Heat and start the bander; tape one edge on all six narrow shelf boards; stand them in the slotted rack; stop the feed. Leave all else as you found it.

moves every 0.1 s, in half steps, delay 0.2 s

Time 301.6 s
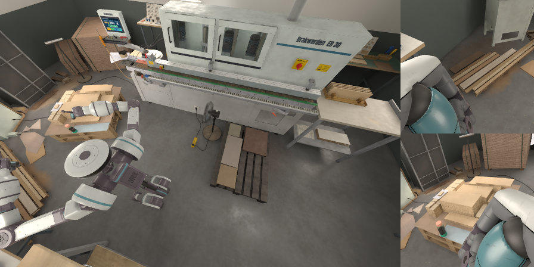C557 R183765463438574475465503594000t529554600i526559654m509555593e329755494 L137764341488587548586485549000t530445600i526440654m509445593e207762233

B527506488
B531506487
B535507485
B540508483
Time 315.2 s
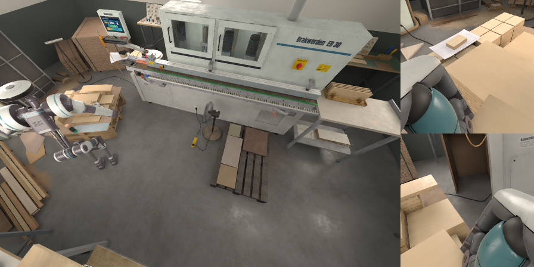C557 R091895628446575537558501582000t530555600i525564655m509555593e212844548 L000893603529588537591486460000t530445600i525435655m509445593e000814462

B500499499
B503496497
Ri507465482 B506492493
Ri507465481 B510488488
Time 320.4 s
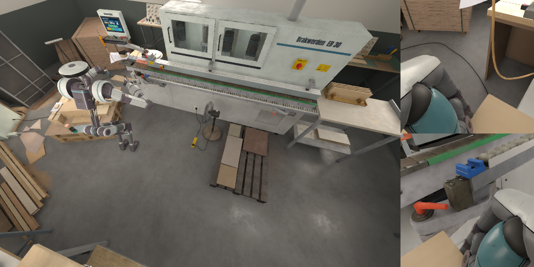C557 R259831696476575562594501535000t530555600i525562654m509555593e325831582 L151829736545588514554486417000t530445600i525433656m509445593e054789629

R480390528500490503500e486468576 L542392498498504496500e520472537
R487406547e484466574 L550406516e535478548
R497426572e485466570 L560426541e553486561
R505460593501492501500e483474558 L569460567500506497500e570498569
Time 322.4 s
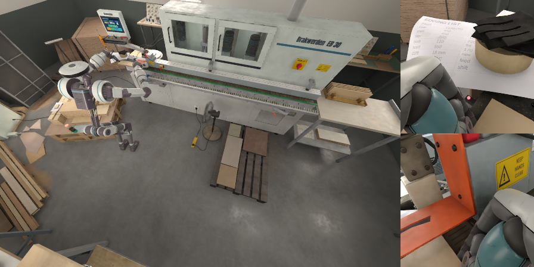C557 R285811761472575560592502540000t529552601i528546647m509555593e316813617 L169808798547587514554485417000t530447600i528453648m509445593e103777667

Ri503485490 L548482422t500497499i499495503
Rt500502500i503488491 L565500407i498489506e466522481
Ri502490493 L570506407i498492504e477520484
Ri502491494 L576514412t500498499i499495502e490518491
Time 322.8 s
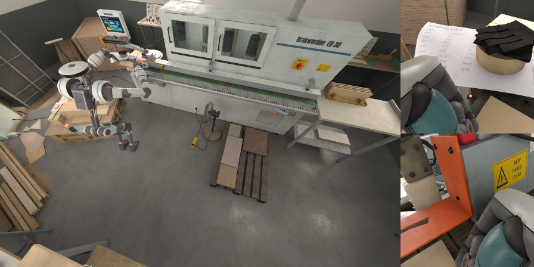C557 R286811760472574561591502540000t529551601i529542645m509555593e316813616 L175801787547587515553485417000t530448601i528451649m509445593e097779664

Ri501495497 L581528422i499496501
Ri501497498 L574534451
Ri500499500 L560536484
Ri500500501 L547526526i500498501
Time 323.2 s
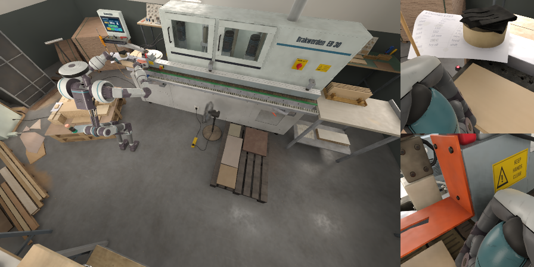C557 R286811760472574561591502540000t529552601i529542644m509555593e316813616 L190805770547587515554486417000t529447600i526442653m509445593e098784663

Ri500502502 L534514561
Ri500501500 L529502575e565480526
Ri499503501 L523504567i500499500e559478524
Rt501502499i498502501 L512500543e536484514
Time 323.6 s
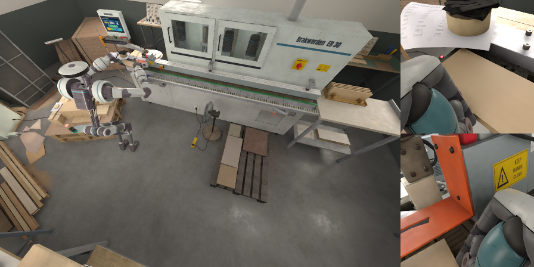C557 R286811760472574561592502540000t529552601i529548649m509555593e316813616 L199809777547587514553484417000t530446600i526441654m509445593e110784667

R497500497t501502499i498505503 L503504524i499496501
R491502471i498502501 L495504512i499497501
R482500446i499501500 L490502508i499496501
R455502460i499503501e501514487 L485502508
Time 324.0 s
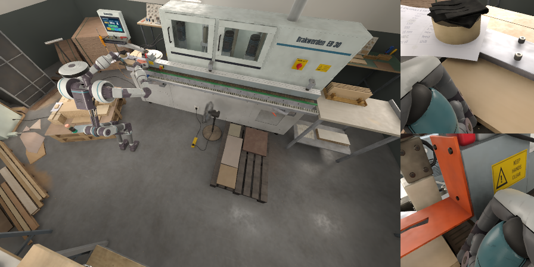C557 R285810759472574561591502540000t530554600i527555652m509555593e317814615 L201809784547587513553484417000t529448601i527445652m509445593e114781669

R428502497i499502501e473506521 L477502511i499495502
R410504537i500501501e443500551 L449504521i499495502
R408506560i500501500e428496565 L417502530i499494502
R406506566i500501500e423492568 L397500534i498491503
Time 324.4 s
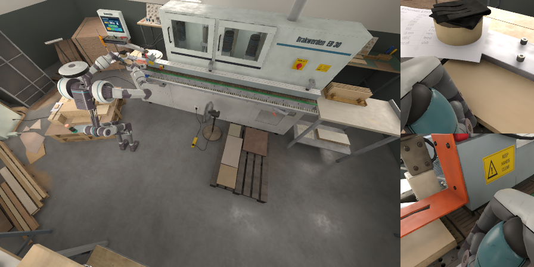C557 R275810753472574561592502540000t530554600i526558653m509555593e312816617 L199809785547587514553485416000t529447601i527445652m509445593e112781668

R410504561e424490561 L393498530i498490503
R434502543i500502501e444492541 L394498525i498489503
R463502523i500502501 L402500525
R488502513 L445504540i499496501
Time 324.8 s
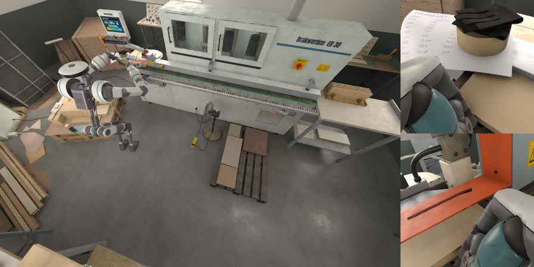C557 R256811765472575560591502541000t530553600i526556652m509555593e298814629 L178809790547587514553485417000t529446600i526440654m509445593e102780666

Ri499505502 L490502553i499497501
L512502540500500500500i500498501
Ri499507502 L508502518i500499500
Ri498508503 L500504503i500501500
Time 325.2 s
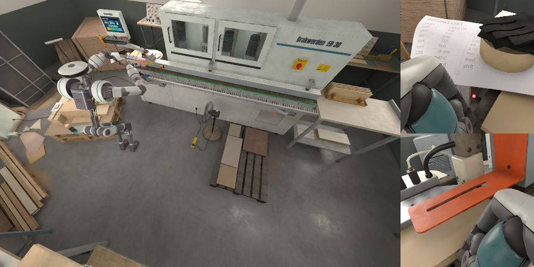C557 R253811767472575560591502540000t530554600i527555652m509555593e296814630 L169808799547587513553484416000t530446600i525438654m509445593e105778667

hold
Ri498509503 Li500498501
Ri498510503 Li500500501
Ri498511504 L502504504i500502500
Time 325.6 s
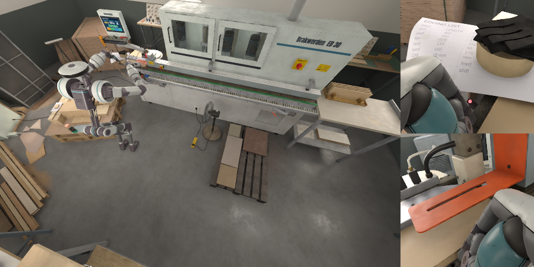C557 R253811767472574560591502541000t530554600i527555652m509555593e296814630 L169808799547587514553485417000t530446600i526439654m509445593e106778667

Ri498511503 L502506504
Ri498512503 L503506506i500502500
Li500502500
Ri497515505
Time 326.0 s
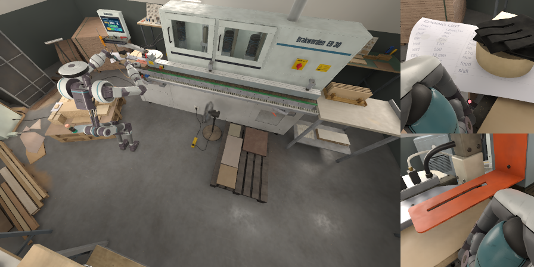C557 R253811767472574561591502541000t530555600i527556652m509555593e296814630 L170809800547587514553485417000t530446600i526441653m509445593e106778668

Ri497517505 L501504501i500499500
Ri497516505
Ri498512503 L515504498
R510504509i498512503 L541504491i499498501e509498502
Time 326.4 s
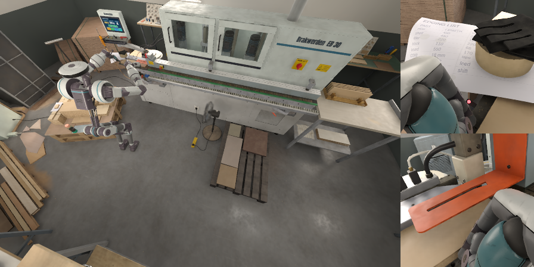C557 R252811766471574560591502541000t530554600i526558653m509555593e296814630 L170809800547587514553485417000t529446600i526441653m509445593e106778668

Ri498513503 L567504482i499497501
L585504477
Ri498513503 L608510473i501505499
Ri498513503 L610512473i501505499
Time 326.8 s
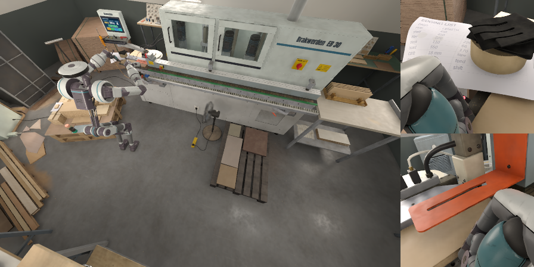C557 R252811766472575560591502541000t530554600i526558653m509555593e296814630 L176808797547587515554485417000t530446600i525434655m509445593e109778668

L608512473i501509497e544504510
L610512473i502512497e549502512
Ri498514503 L605512473i501509497e550502510
L602510473i502510497e550506507
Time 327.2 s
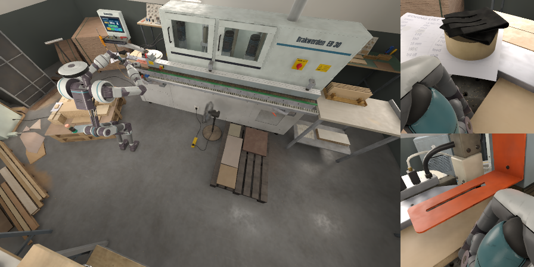C557 R253811766472575560591502541000t530554600i526558653m509555593e296814630 L195808791547587515554485417000t530446600i525434655m509445593e117779670

L573510466i501509497e526510501
Ri498514504 L529506453i502511497e480516493
L487498434i502513496e438518482
Ri497515504 L456488417i501508497e411520474
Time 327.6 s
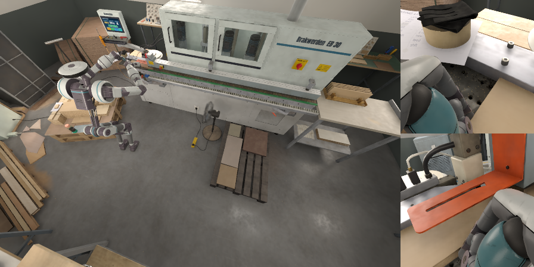C557 R253811766472575560591502541000t530554600i526558653m509555593e297814630 L210808785547587515554485417000t530446600i525437655m509445593e120781670

R499498499i497516504 L439482410i500501500e399516466
R496494472 L429484412i500498501e397512462
R494488441i498512503 L425482416i500497501e396504457
R492482410i500499500 L419482416i500499500
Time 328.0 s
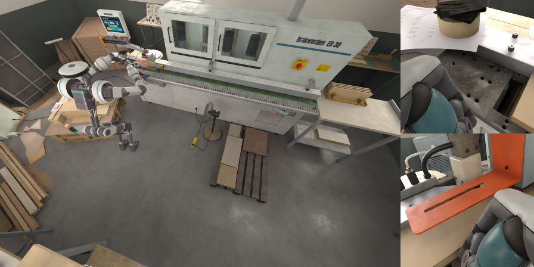C557 R253810765472574560591502541000t530555600i525565655m509555593e297815629 L201805767547587515554486417000t529446600i526442653m509445593e101784664

R493476391i501491498e539522457 L416480417
R493474386e540518455 L415482418
R495480386i501493498e539518454 L412498424i500501500
R497482387e536518454 L411520431497502500500i500502500
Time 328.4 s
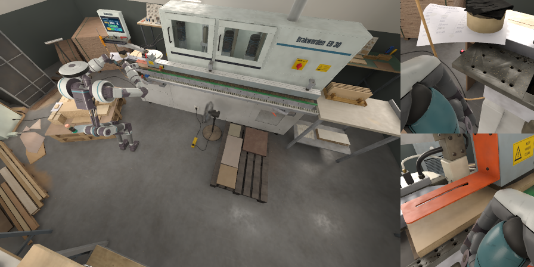C557 R250806744472574561592502540000t530555600i525563655m509555593e305820621 L182801748547587515553486417000t530446600i526440653m509445593e080785654

R496492388e534518453 L412546442497504500500i499500500
R494504387i500499500e531522450 L418566456i500499500
R490528391497502500500e525530445 L426584471497504500500i500500501
R486552404e517536440 L435594482499504499500
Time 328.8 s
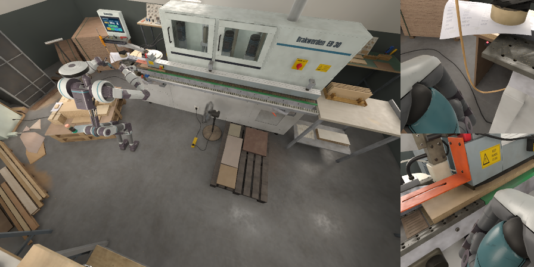C557 R249803723472574561592502540000t530555600i526561654m509555593e311824610 L167807737547587514552485416000t530446600i526441653m509445593e062786639

R483576423497502500500e511540434 L440600489499504499500
R481594437497504500500e505542435 L440602489500504500500
R479604449e501542436 L441602490500504500500
R478606456499504499500e497540441 L440600489500504500500
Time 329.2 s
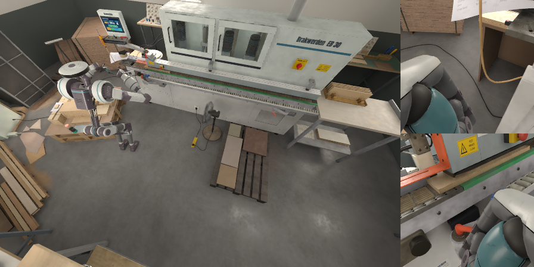C557 R246815705472574561592502539000t530554600i526560654m509555593e314832597 L154827733548587512550484415000t530446600i526440654m509445593e053789627

R478606459500504500500e495538439 L443600489500504500500
R481606459500504500500e493536439 L441600490
R479606457500504500500e491534441 L441602488500504500500
R478604459500504500500e489532444 L441600488
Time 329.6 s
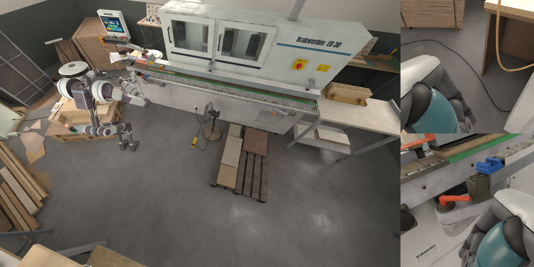C557 R242836696474574562593502536000t530554600i526560654m509555593e313840585 L141848731548587511547484413000t530446600i526440654m509445593e047792617

R477604460500504500500e487530445 L441600490500504500500
R479606460500504500500e486528447 L441600490
R479606460500504500500e485526448 L443600489500504500500
R479606460500504500500e482524451 L443600489
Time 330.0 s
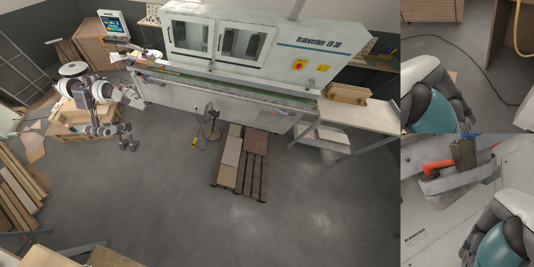C557 R237858687476574563594502533000t530554600i526560654m509555593e310846573 L129869729548587509545484412000t530446600i526440654m509445593e044794611

R478604459500504500500e479524454 L441598490501502501500
R478604459500504500500e478524456 L443598489501502501500
R478602459500504500500e477522460 L451586488500504500500
R479600460e475520462 L463566493
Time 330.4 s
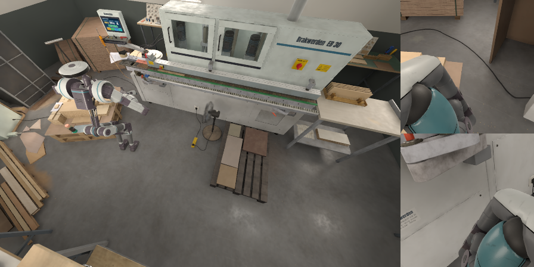C557 R233880679478574564595502531000t530554600i526560654m509555593e306851564 L117889727548587508543484411000t530446600i526440654m509445593e044798608

R483588466499504501500e477518469 L476540497
R487568472e480514477 L489518498
R491542483500502500500e488508486
R497520492
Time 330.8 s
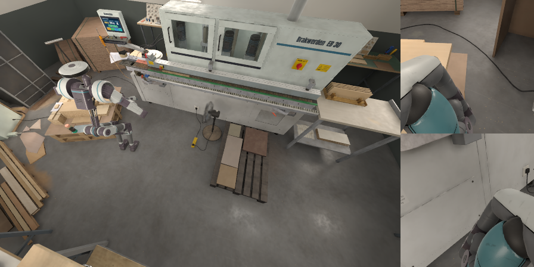C557 R229899671479574564596502528000t530554600i526560654m509555593e302855557 L110901726549587507541484410000t530446600i526440654m509445593e045800607

hold
hold
hold
hold
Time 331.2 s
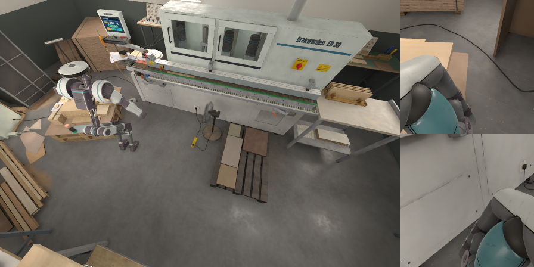C557 R228903670480574564596502528000t530554600i526560654m509555593e301855556 L110901726549587507542484410000t530446600i526440654m509445593e045800607

hold
L499498499
hold
L499498499
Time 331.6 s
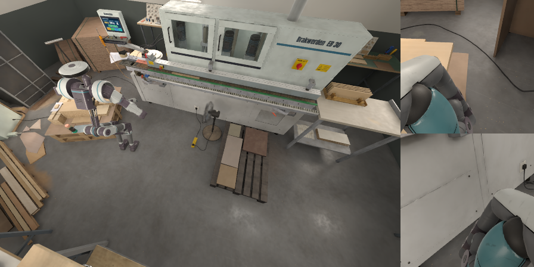C557 R228903670480574564596502528000t530554600i526560654m509555593e301855556 L110901726549587507542484410000t530446600i526440654m509445593e045800607

hold
hold
hold
B499501501
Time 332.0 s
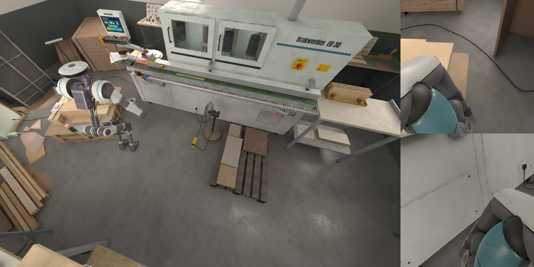C557 R228903670480574564596502528000t530554600i526560654m509555593e301855556 L110901726549587507542484410000t530446600i526440654m509445593e044800607

B496504504
B493508508
B489513513
B485517517
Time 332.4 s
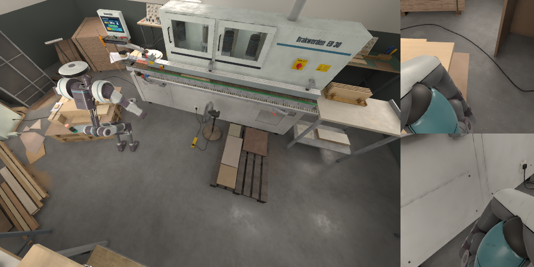C557 R227903669479574564596502528000t530554600i526560654m509555593e299855556 L108901724548587507542484411000t530446600i526440654m509445593e042800604

B481520521
B478523524
B476527528
B473530531
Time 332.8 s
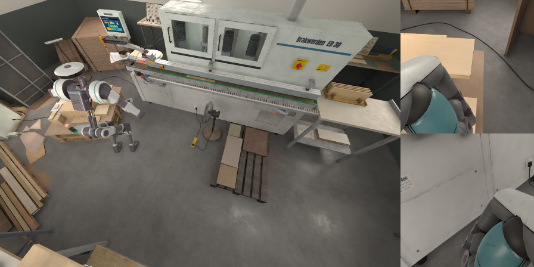C557 R211903665476574563594502533000t530554600i526560654m509555593e288855556 L090901714548587510547484413000t530446600i526440654m509445593e029800589

B470532533
B468534535
B466536538
B465537540
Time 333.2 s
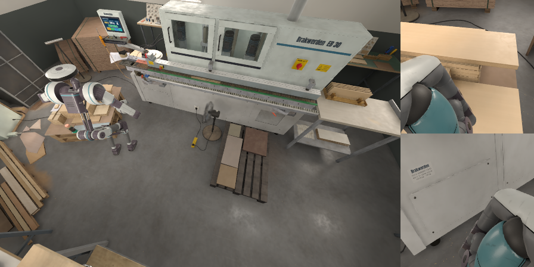C557 R185903656471574560591502542000t530554600i526560654m509555593e271855555 L060901694547587514554484418000t530446600i526440654m509445593e010800563

B464538540
B463539540
B463539541
B464539541
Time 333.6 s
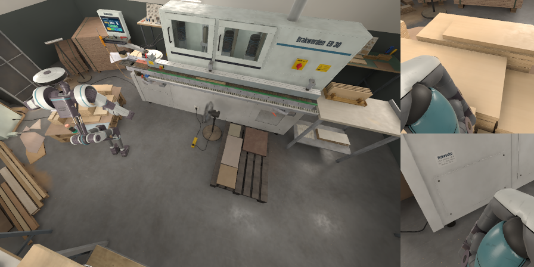C557 R153903642464574557586502552000t530554600i526560654m509555593e250855551 L024901665545587520563484424000t530446600i526440654m509445593e000800529

B465538540
B466537538
B467535536
B469533534
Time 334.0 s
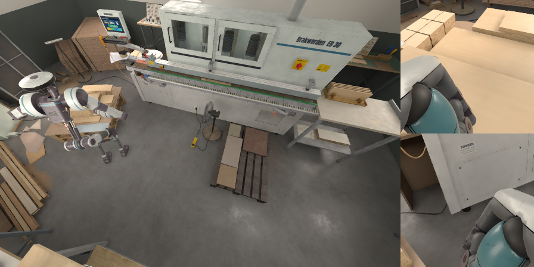C557 R119903621457574551578502562000t530554600i526560654m509555593e229855545 L000901628542587525573484433000t530446600i526440654m509445593e000800493

B471530532
B474528529
B477525526
B481521522
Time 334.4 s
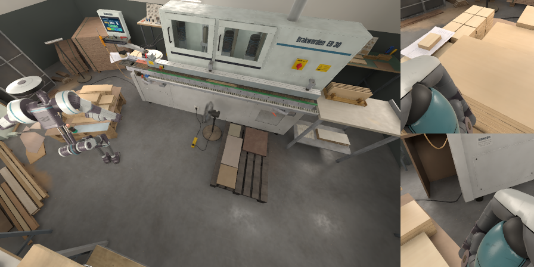C557 R099903605453574548573502569000t530554600i526560654m509555593e214855537 L000901601540587529578484440000t530446600i526440654m509445593e000800462

B484518518
B487514514
B491510510
B495506506
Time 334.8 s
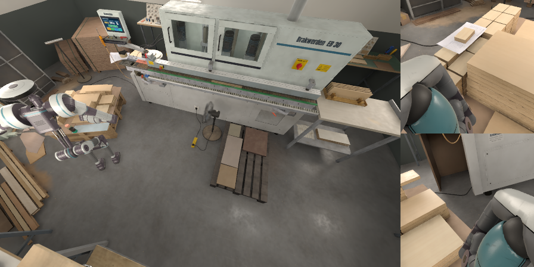C557 R085903593450574545568502573000t530554600i526560654m509555593e205855533 L000901581538587531582484444000t530446600i526440654m509445593e000800443

hold
hold
hold
hold
